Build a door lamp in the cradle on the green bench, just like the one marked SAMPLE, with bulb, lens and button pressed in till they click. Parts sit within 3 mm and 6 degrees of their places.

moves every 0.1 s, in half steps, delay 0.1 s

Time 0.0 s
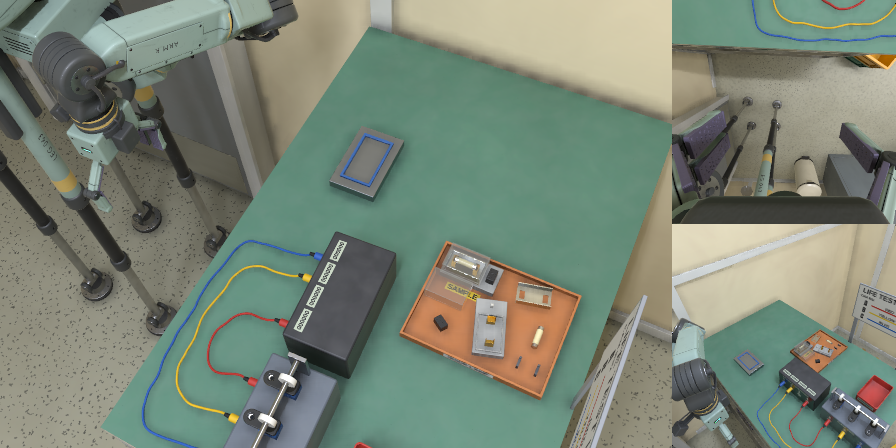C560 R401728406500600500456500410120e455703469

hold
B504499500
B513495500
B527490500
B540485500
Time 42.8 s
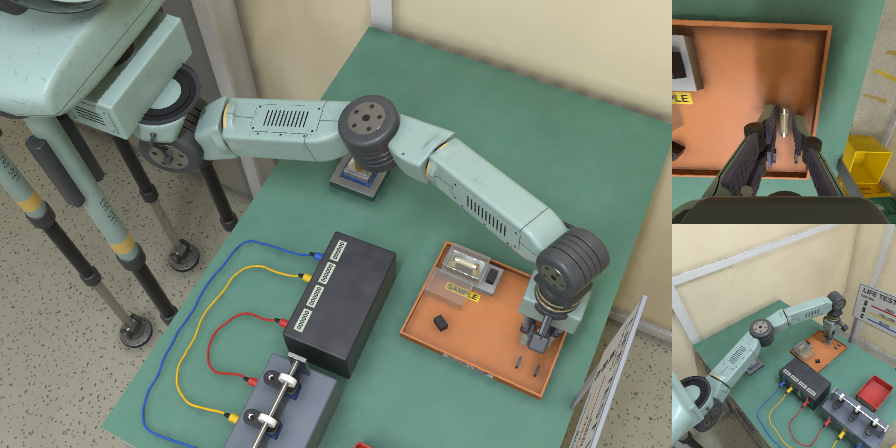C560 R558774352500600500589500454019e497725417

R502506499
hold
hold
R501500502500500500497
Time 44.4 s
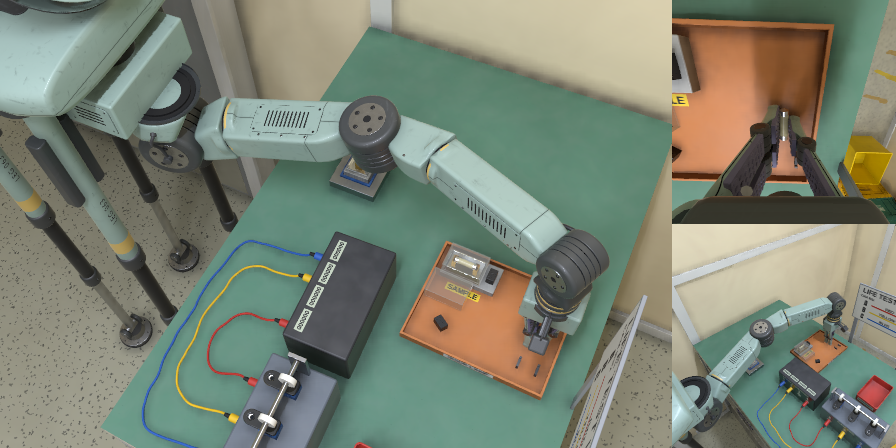C560 R558775352500600500589500454009e497725417

R500472500
R500462500
R500452500
R501444502
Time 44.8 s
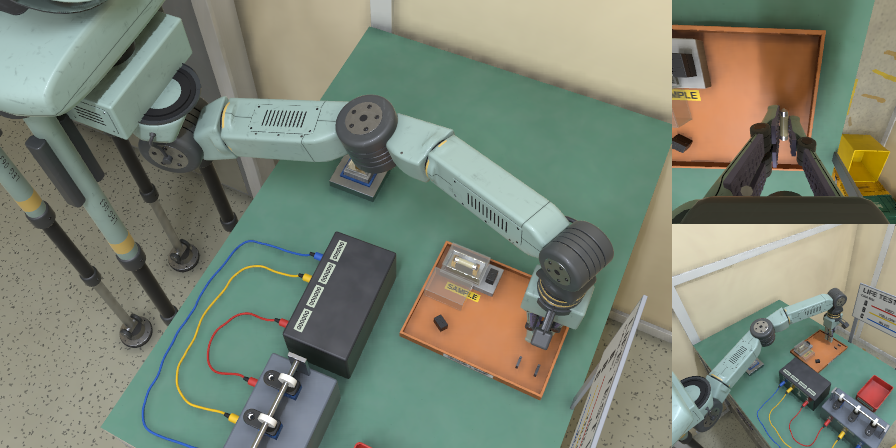C560 R558768352500600500589500454009e495722415

R499434503
R490430514
R478428530
R465444550
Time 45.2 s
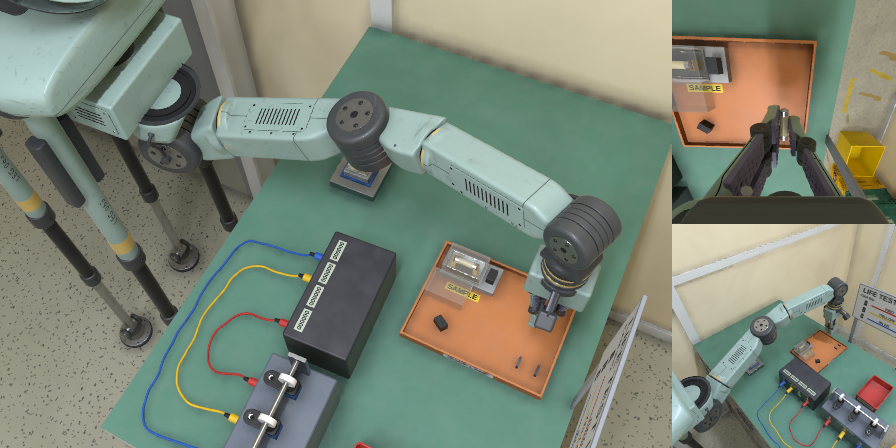C560 R556753355500600500589500454009e493715416

R455462564
R447482573
R444492576
R444496576
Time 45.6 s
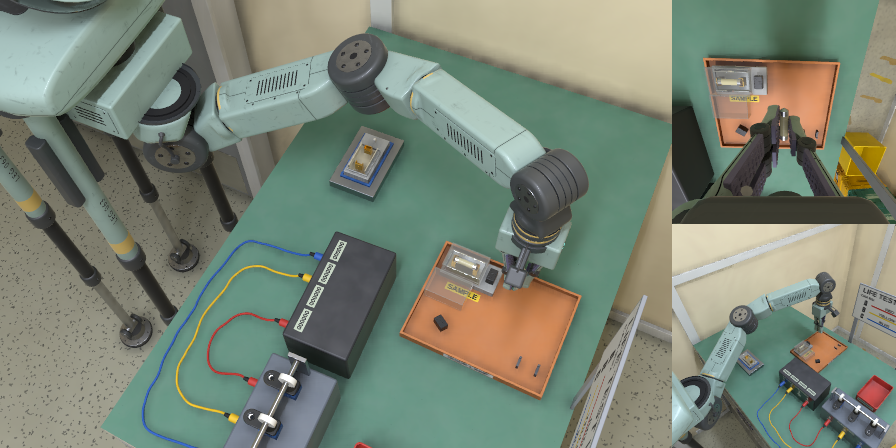C560 R546748369501600500589499454009e494709441

R444498576e482480604
R443498574
R443498574
R444498576
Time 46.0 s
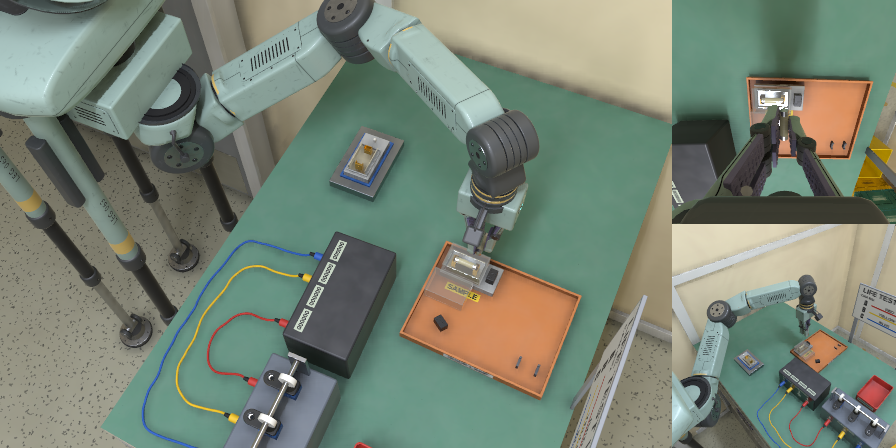C560 R534747385501600500589499454009e490705462

R446496575
R446496575
R444496576
R444498576
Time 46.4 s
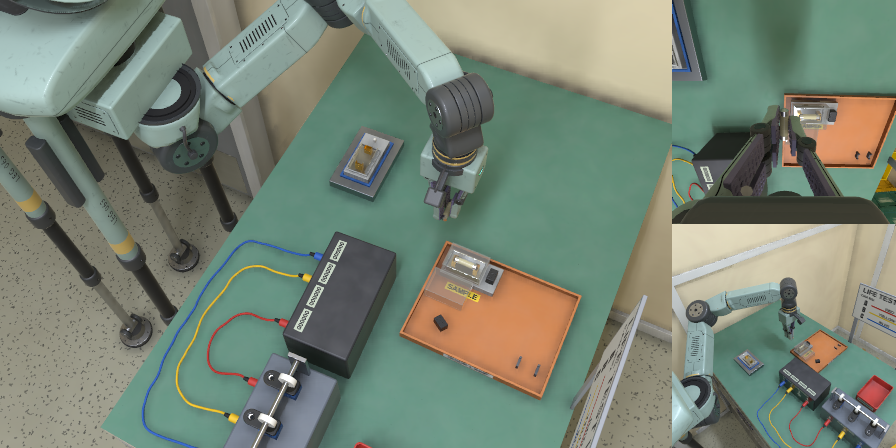C560 R522746400501600500589499454009e481704479

R443498574
R444498576
R444496578
R446498575
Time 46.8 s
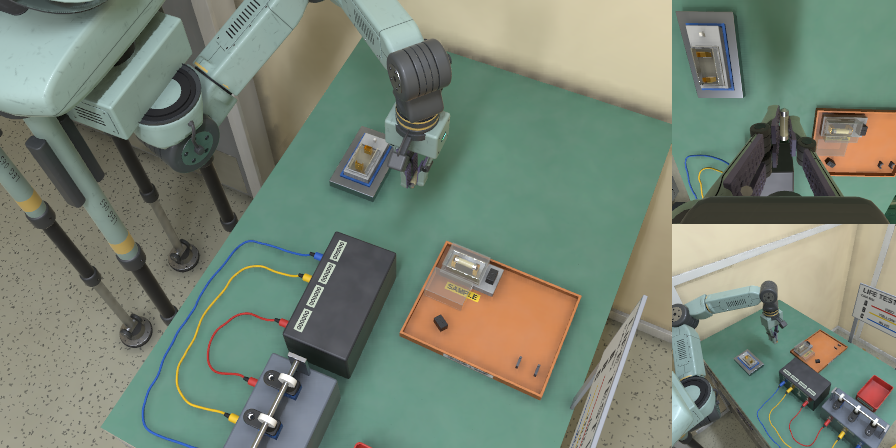C560 R510746416501600500589499454009e471705495

R444502576
R447510571
R450522568e439524561
R459534557
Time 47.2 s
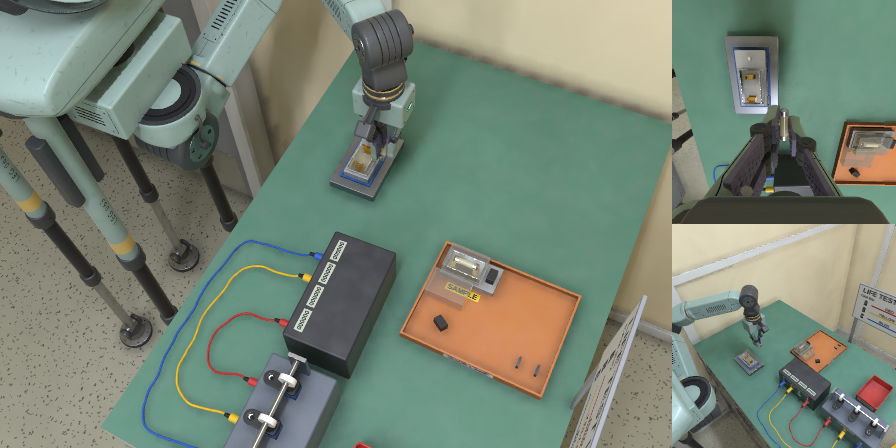C560 R499748431501600500589499454009e458709509

R467544542
R478548530
R486544521
R488536516
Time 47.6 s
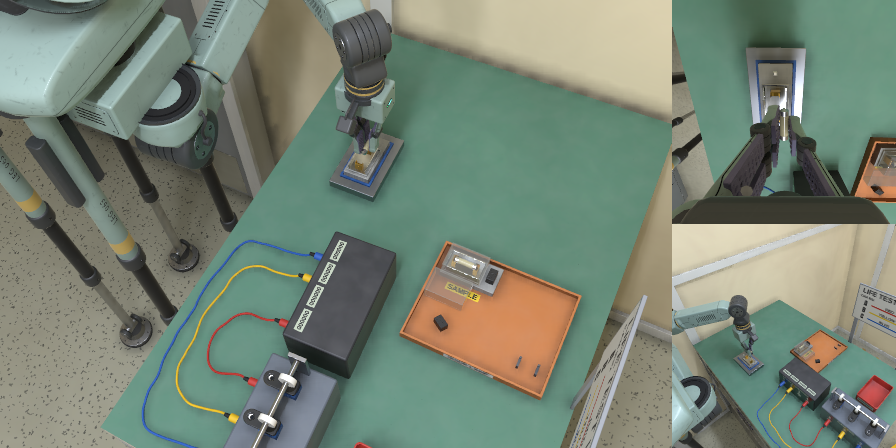C560 R493757438500600500589500454009e451715515

R491528511
R494520508
R497512505
R499506503
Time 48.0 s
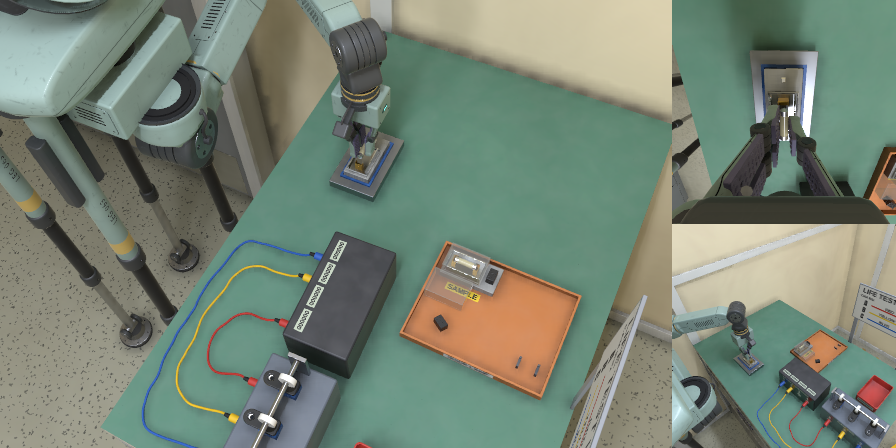C560 R492761440500600500589500454009e450718517

hold
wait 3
R500502500
R500504500
R499508498
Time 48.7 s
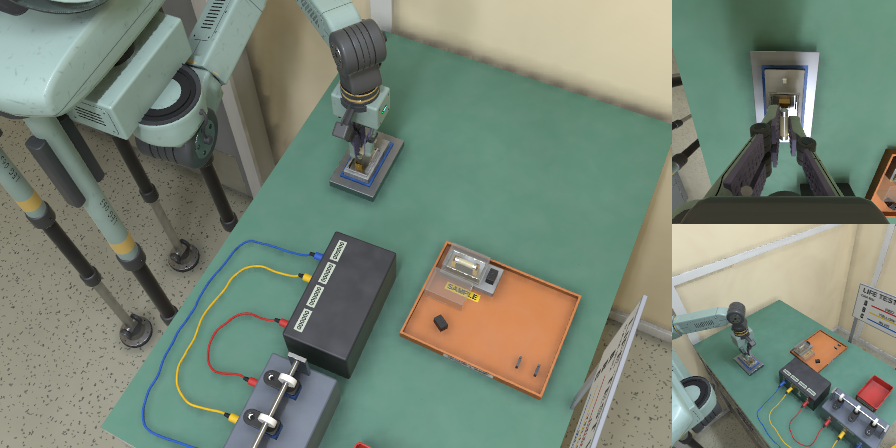C560 R492762440500600500589500454009e450718517

R499508498
R500506500
R500504500
R500504500
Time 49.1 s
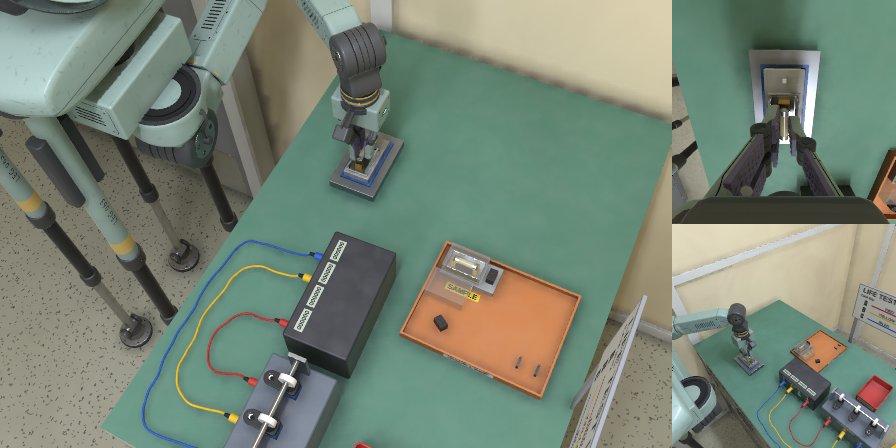C560 R492763439500600500589500454009e450719518

R500504500
hold
R500502500
R500502500
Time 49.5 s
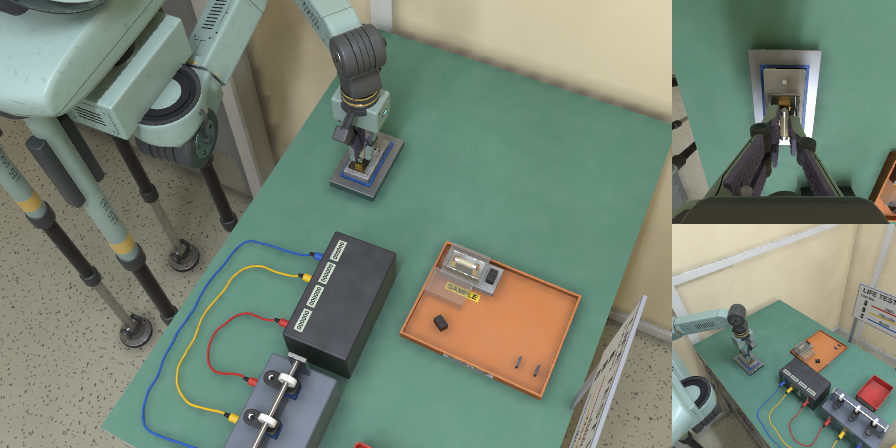C560 R492764439500600500589500454009e450719518

R500504500
hold
R500500500
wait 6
R500502500500500500504
hold
hold
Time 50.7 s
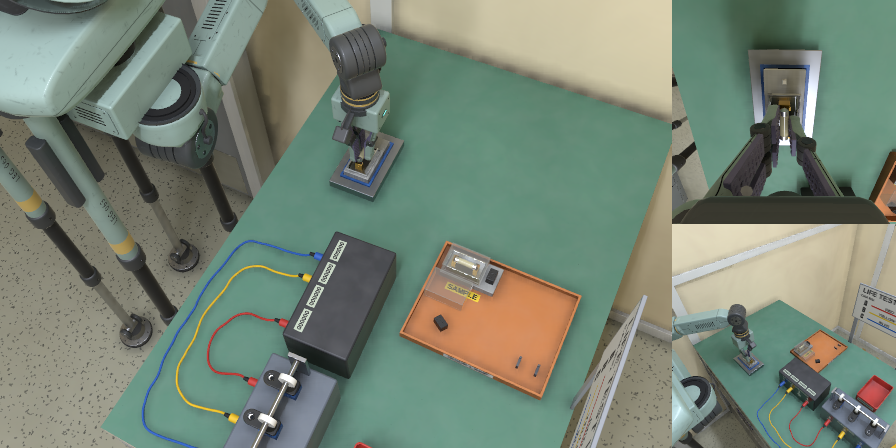C560 R492764439500600500589500454012e450719518

hold
hold
hold
R501498502
R503494501
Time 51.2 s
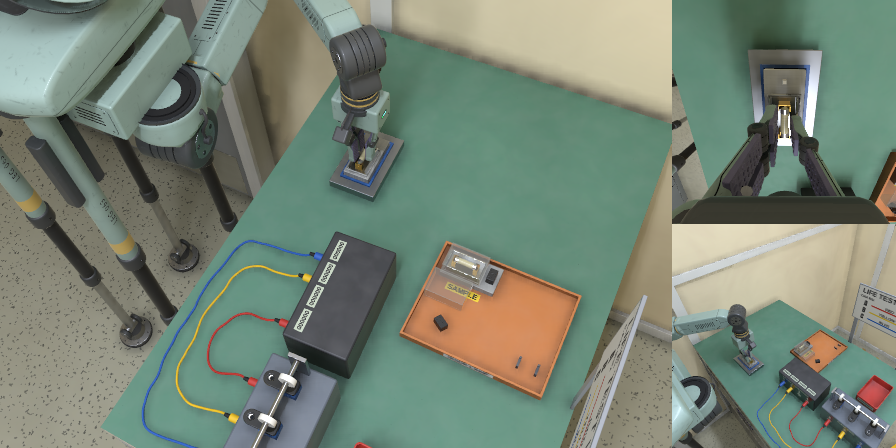C560 R492764440500600500589500454014e450719518

R502494499
R500494500
hold
hold
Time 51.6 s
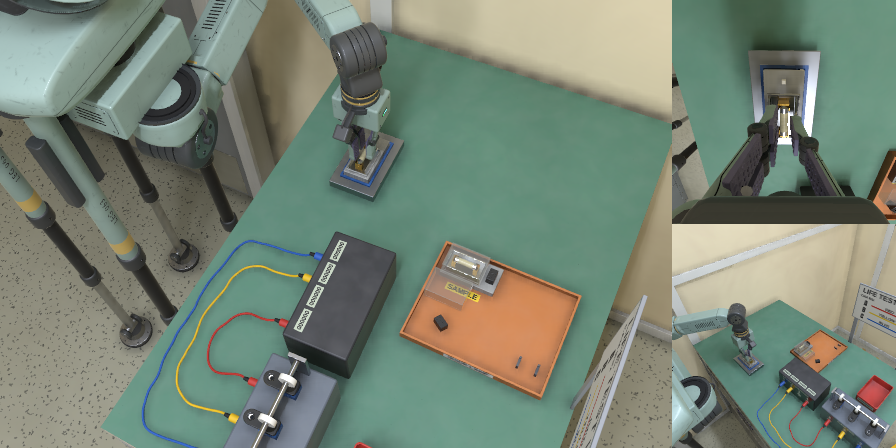C560 R492763440500600500589500454014e450719518

hold
R499500498500500500486
hold
R500500500
hold
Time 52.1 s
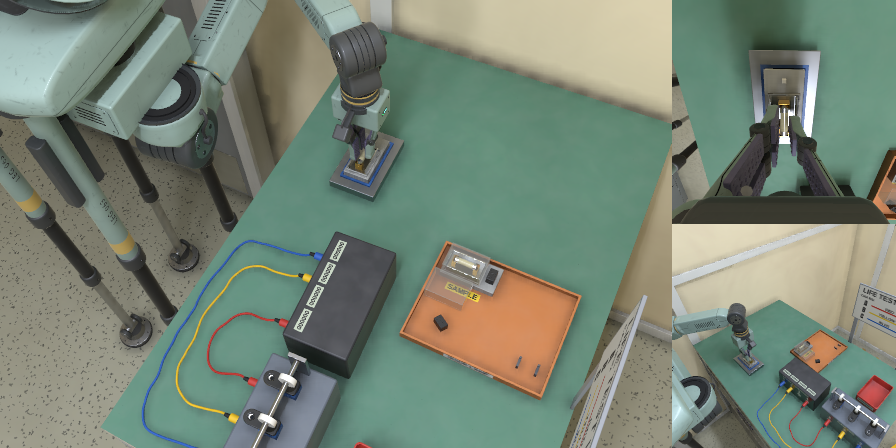C560 R492763439500600500589500454003e450719518

hold
hold
hold
hold
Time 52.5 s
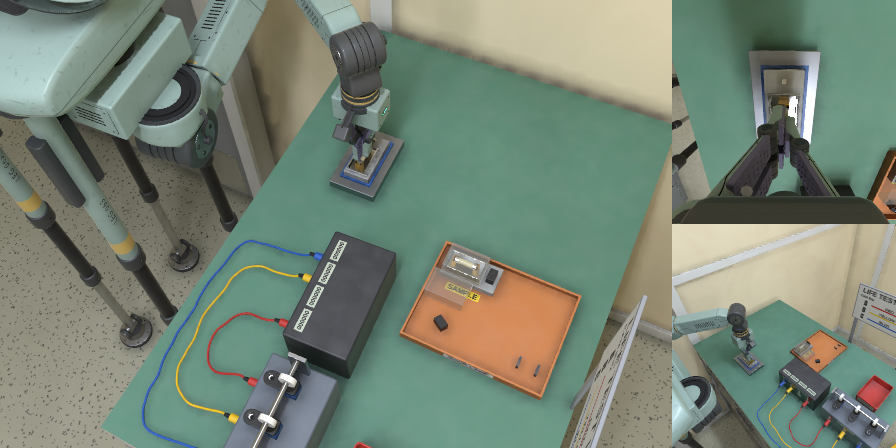C560 R492763440500600500589500454000e450719518

hold
R500502500
hold
R500502500
R500502500
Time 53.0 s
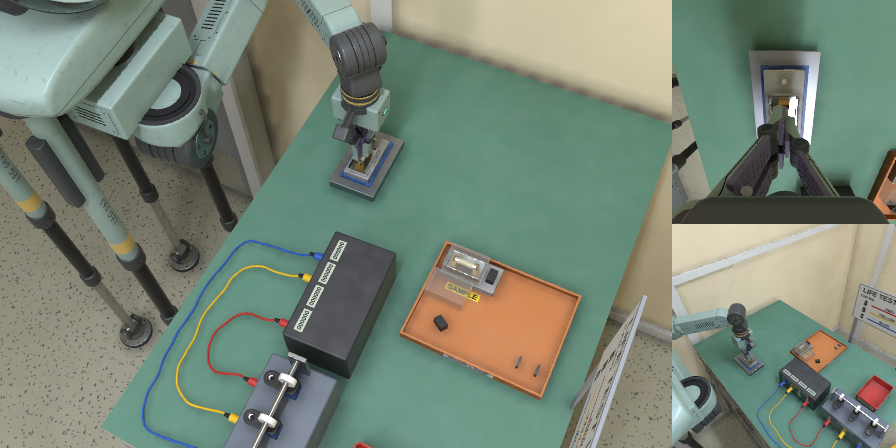C560 R492763440500600500589500454000e450719518

R500504500
hold
R500502500
R500504500
hold
R500506500
R500508500
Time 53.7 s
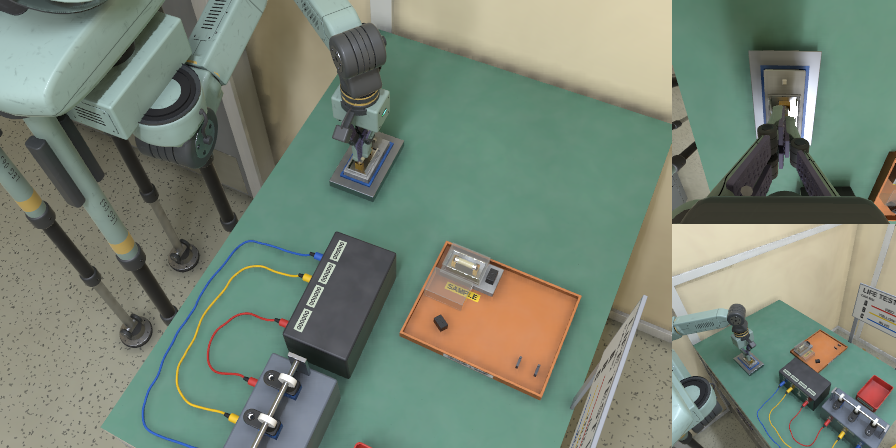C560 R492764440500600500589500454000e450719518

hold
R500510500
hold
R502512499
R502514499
hold
R500516500
R500518500
hold
R502502499
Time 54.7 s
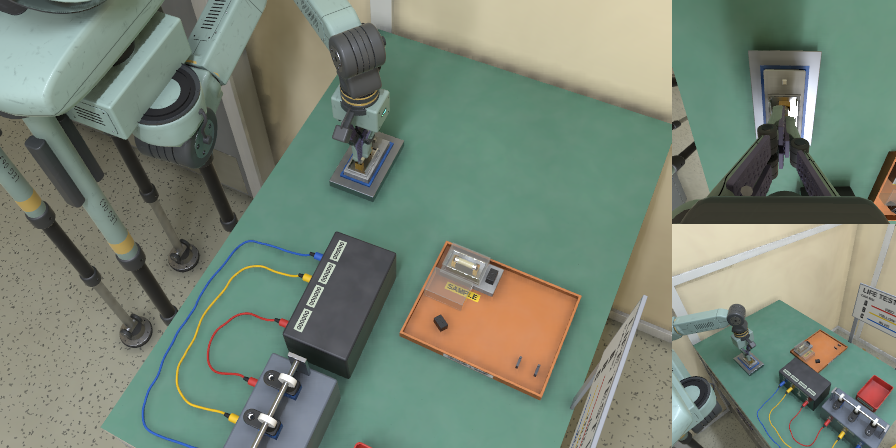C560 R492764440500600500589500454000e450720518

hold
R500502500
hold
hold
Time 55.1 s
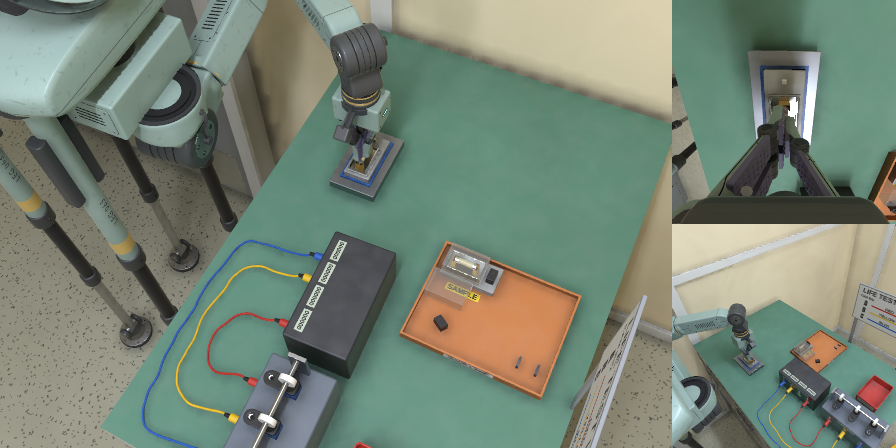C560 R492764440500600500589500454000e450719518

hold
R500498500
R500492500
R500482500
R500472500500500500508
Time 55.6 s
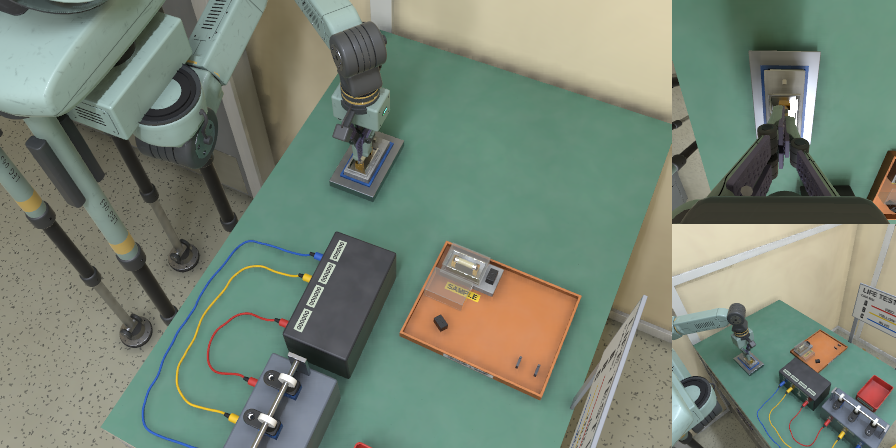C560 R492762440500600500589500454000e450719517

R500460500
R502452499500502500515
R505442490
R510438478500500500517
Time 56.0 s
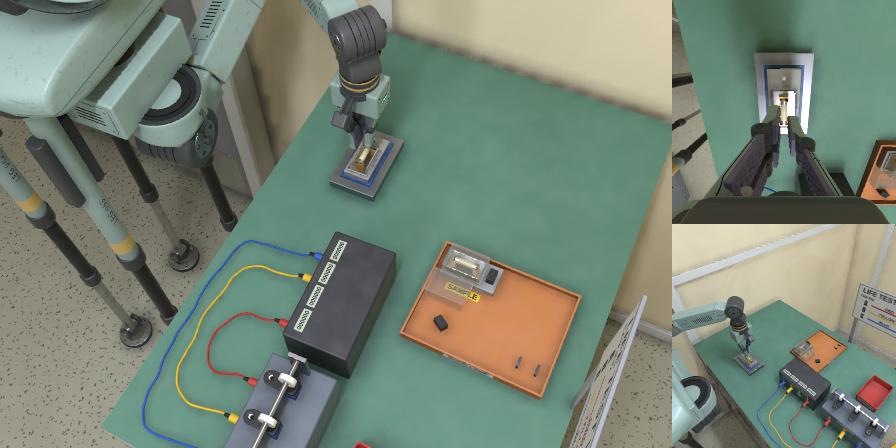C560 R492752439500600500589500454015e450714516

R519450459
R528466441500500500517
R534482429e565478445
R536492426500502500516e566486442
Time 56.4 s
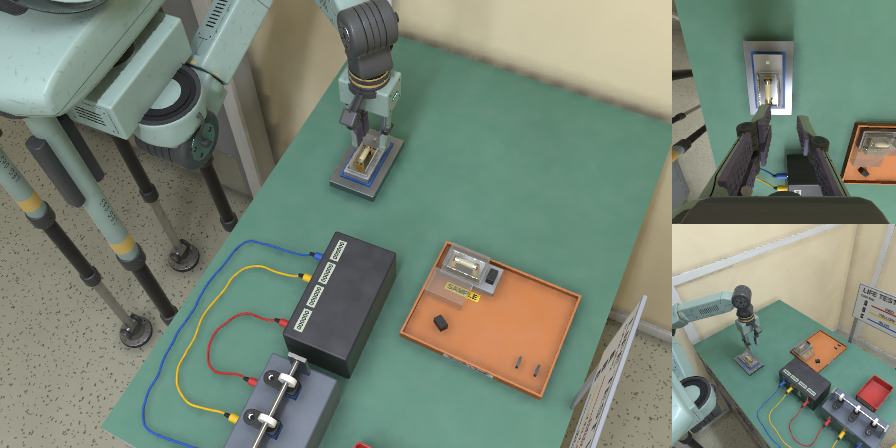C560 R498744428500600500589500454035e460707506

R537500424
R537502424499500498518
R535502424499500498500
R537500424499502498514
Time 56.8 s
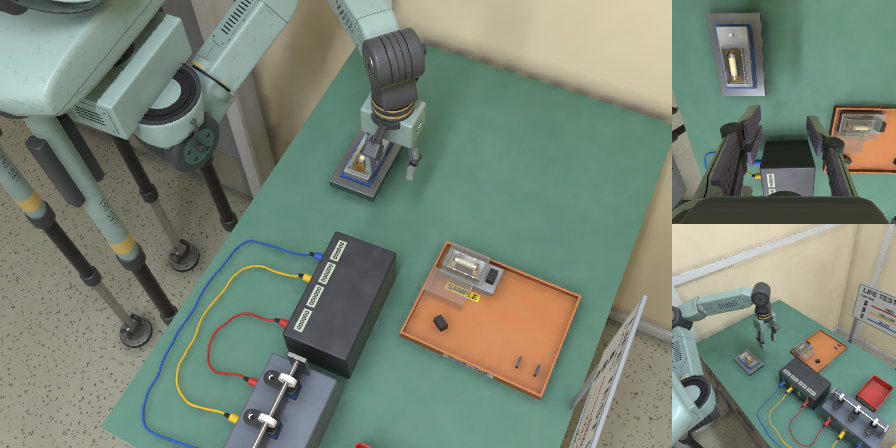C560 R506744412499600501588501453057e472704493

R537500424
R538500426497500499518
R536500426e550516430
R536502426499500498509e549524428
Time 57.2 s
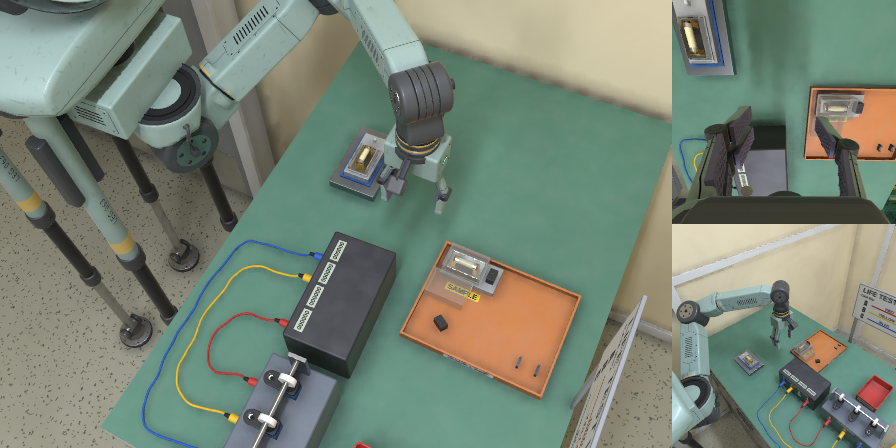C560 R513743397500600500588500453078e482704478

R535504424
R536506426
R534516429
R531530436
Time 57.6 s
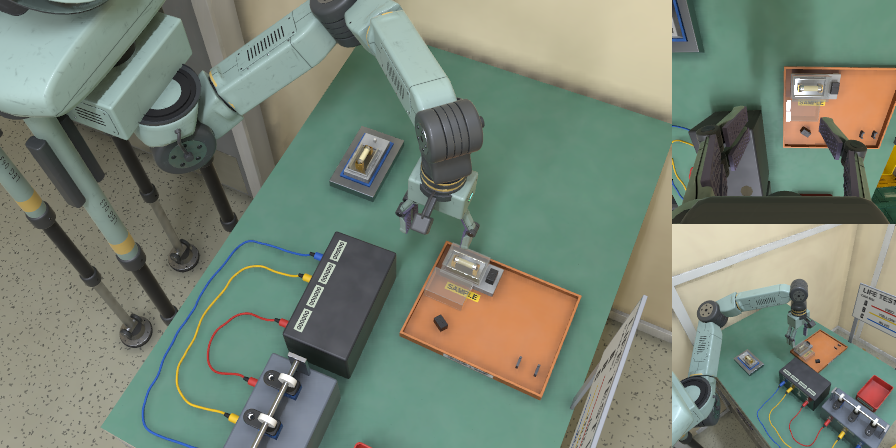C560 R521745381500600500588501453082e490706462

R523550453499502498500
R515562472
R507564489
R503556497
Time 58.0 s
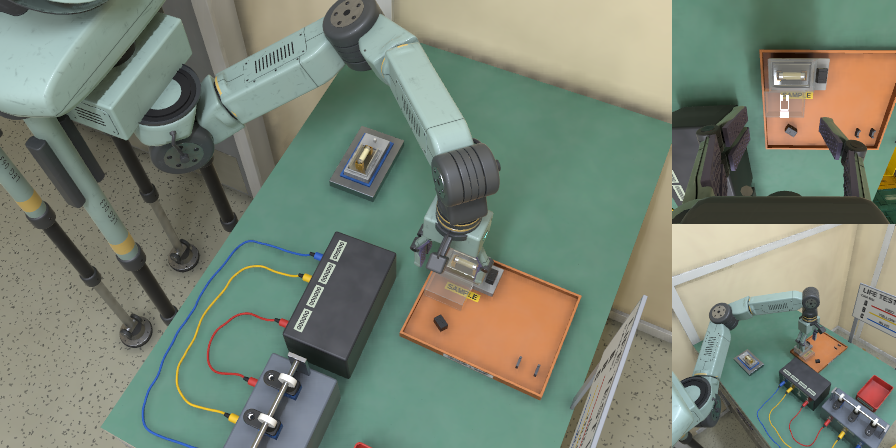C560 R525758374500600501588500452082e493711457

R501546502
R501534502
R501522502
R500514500
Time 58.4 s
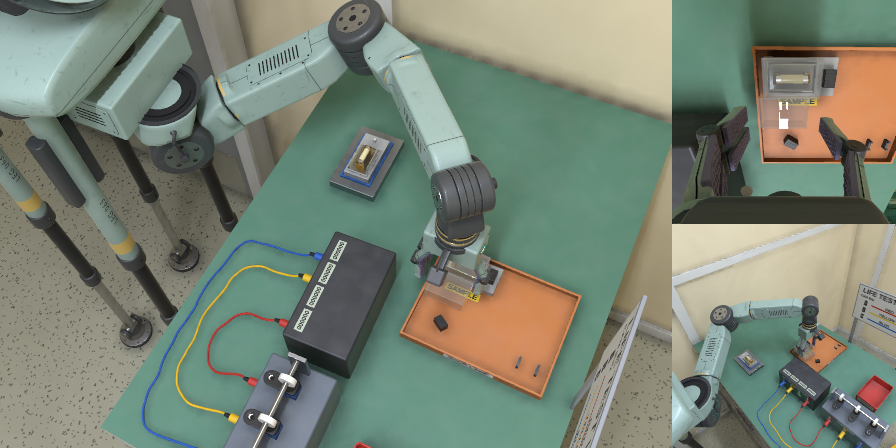C560 R525764374500600500588500452082e495715458

hold
R500502500
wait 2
R500506500
R500512500
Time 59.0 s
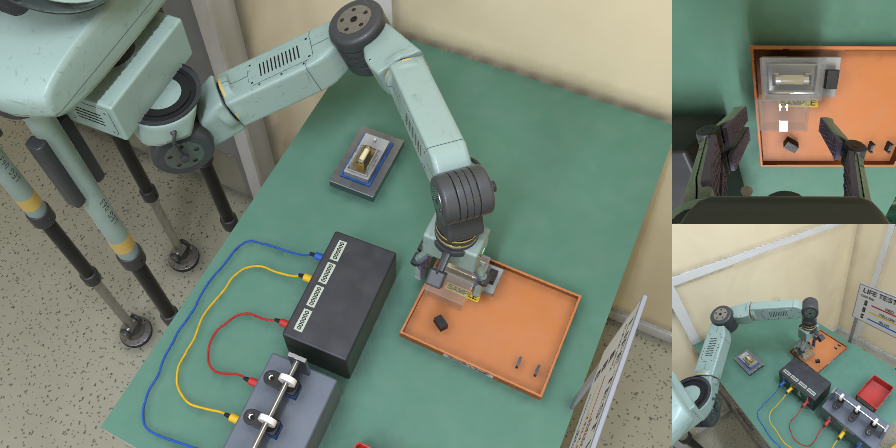C560 R525765374500600500588500452082e495715459

R500518500
R500522500500500500497
R498526501
R498526501500500500496
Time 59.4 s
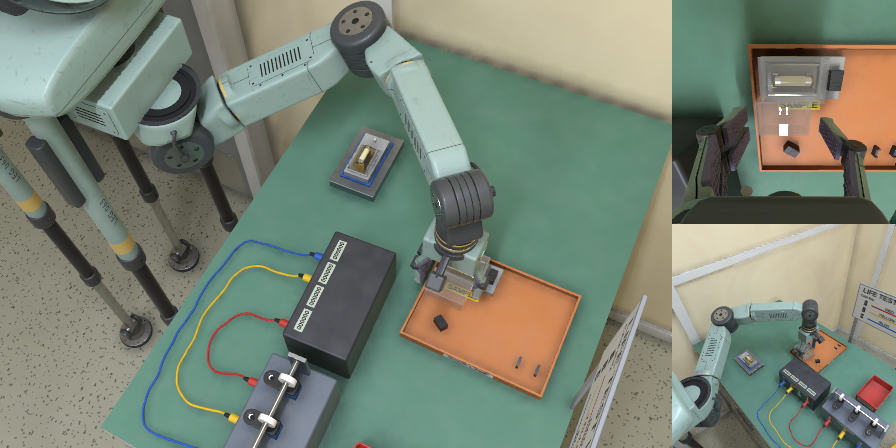C560 R525769374500600500588500452080e495717459

R500520500
R500514500
hold
hold
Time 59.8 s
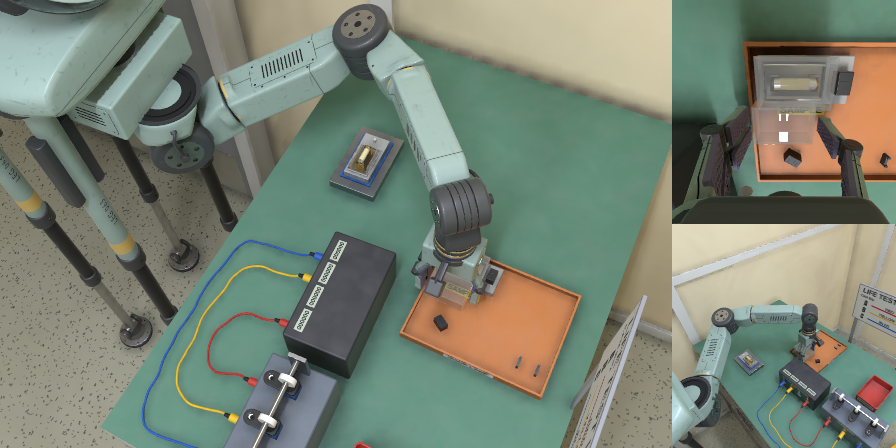C560 R524773374500600500588500452078e496719459

R500500500498500501494
hold
hold
hold
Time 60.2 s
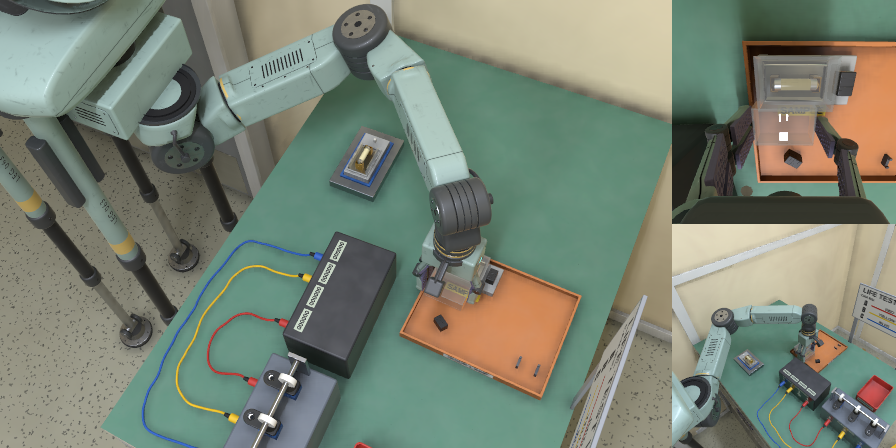C560 R524773374500600499588500452072e496719460

R500500500500500500494
hold
hold
hold
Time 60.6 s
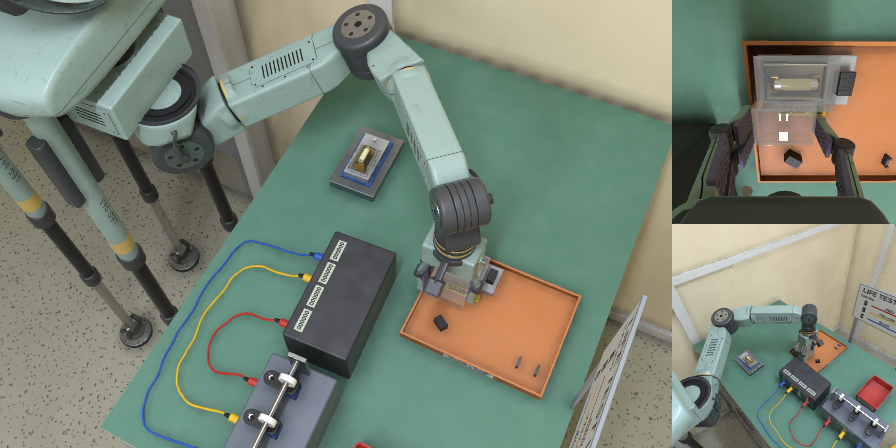C560 R524773374500600499588500452068e496719460

R500500500500500500492
hold
hold
hold
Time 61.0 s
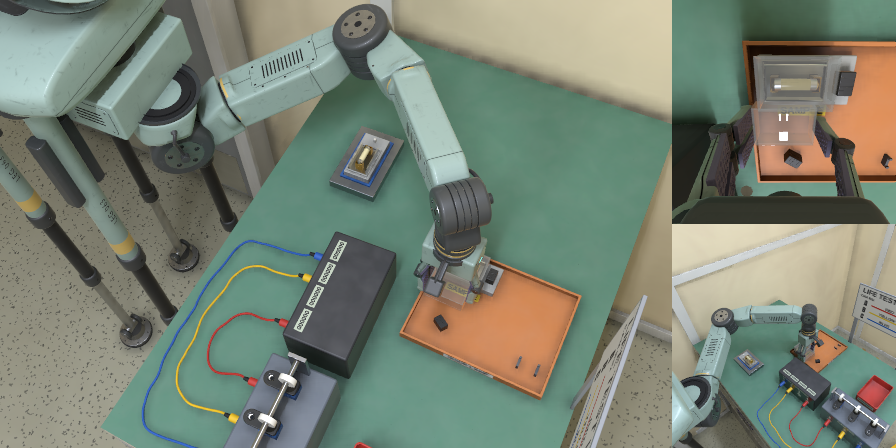C560 R524773374500600499588500452067e496719460

hold
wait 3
R500498500
R500494500
R500488500
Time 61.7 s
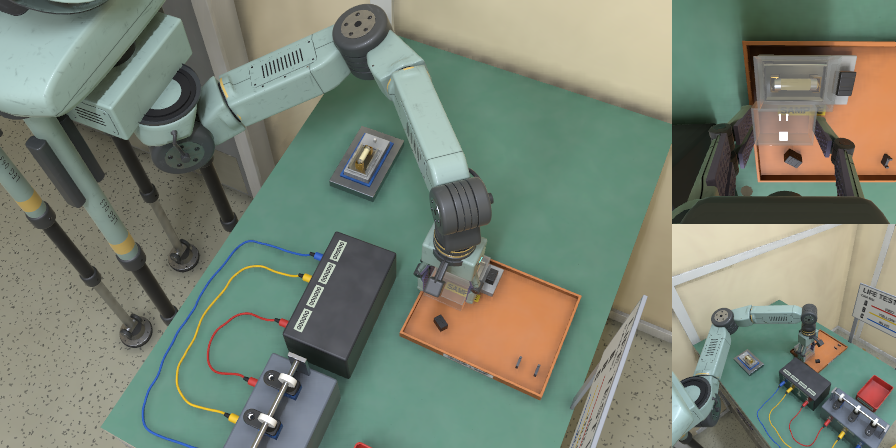C560 R524772374500600499588500452067e496719460

R500484500
R500478500
R500472500
R499466498
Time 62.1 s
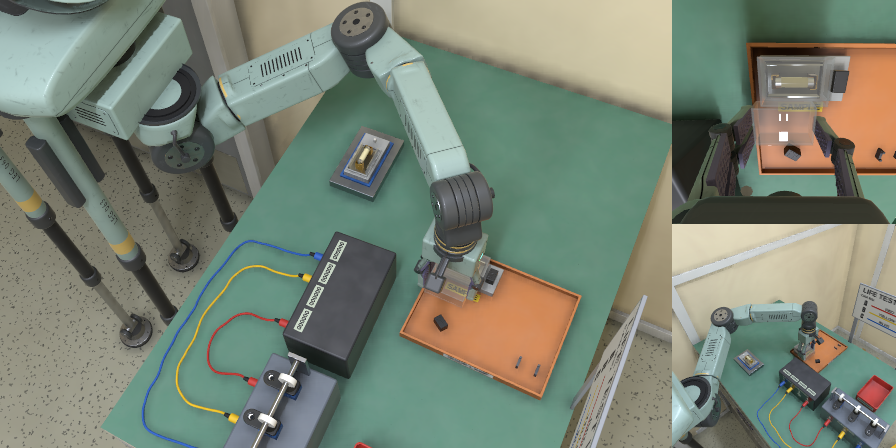C560 R524768374500600499588500452067e495717460

R499460496
R499456498
R499450498502502499500
R497444499502512499500
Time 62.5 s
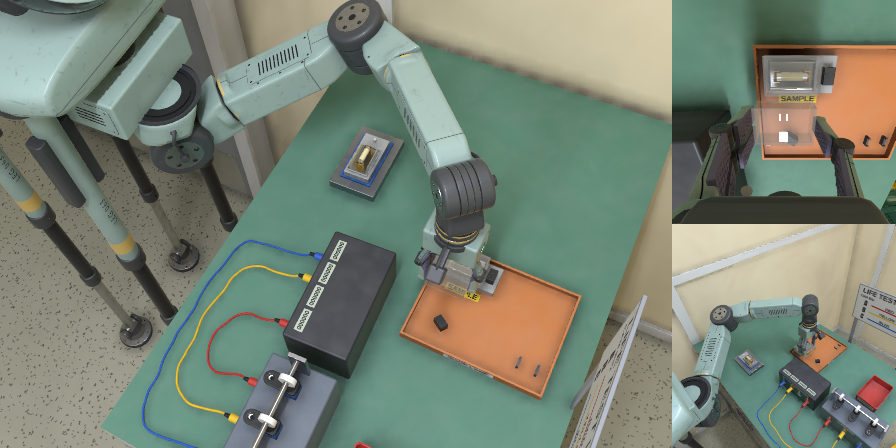C560 R524759374500600500587500451067e494713458

R496440501500522500500
R493442511500528500500
R488444523500532500500
R483454533501534502500
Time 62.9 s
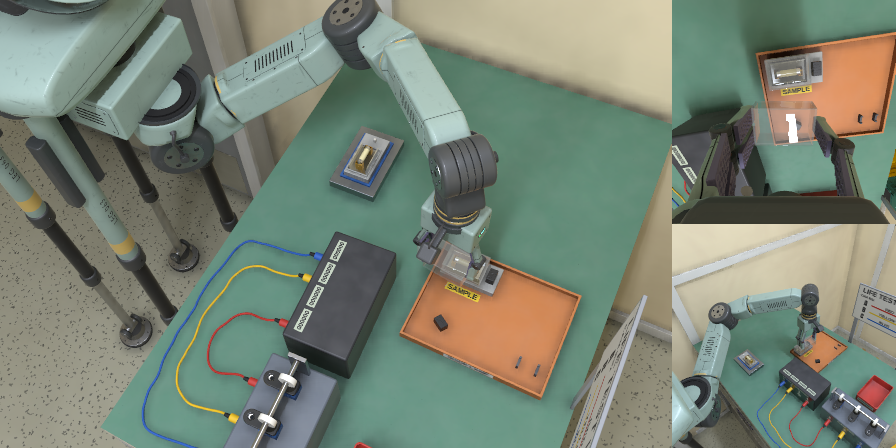C560 R523746376500600500577499436067e492708458

R478466544501536502500
R474482552500536500500
R472490557500534500500
R472496557503534501500
